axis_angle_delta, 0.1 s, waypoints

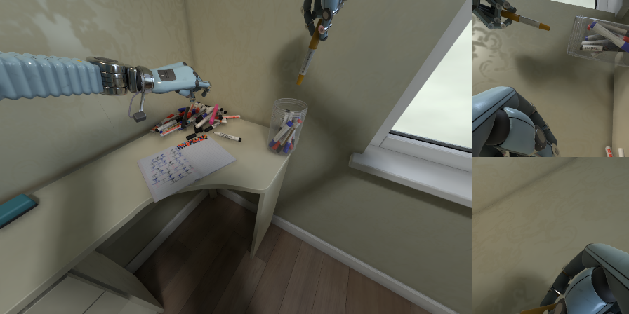R 655 -306 359, 24 -37 -90, 97 18 18, 0, tips 15 68 128, 18 98 127, 7 69 66, -10 65 57, -22 63 50. L 785 -3 179, 66 -15 -73, -8 96 -27, 6, tips 18 -68 126, 17 -111 127, 6 -69 81, -9 -63 72, -20 -61 63. Camera 219 -18 383, 74 -15 -66, -21 -98 0

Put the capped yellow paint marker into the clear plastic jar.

right position: 0.1 0.1 0.0; rotation: 0.78 0.59 0.19 0.5; thumb: 0.1 1.3 -0.4; index: 0.2 -1.5 -0.6; middle: 0.0 0.0 0.0; ring: 0.0 -0.1 0.0; little: 0.0 0.0 0.0
left position: 1.3 -1.1 0.2; rotation: 0.65 -0.51 -0.56 13.2; gripper: 0.7; thumb: -0.1 0.1 0.0; index: 0.0 0.0 0.0; middle: 0.0 0.0 0.0; ring: 0.0 0.0 -0.1; little: 0.1 0.0 0.0
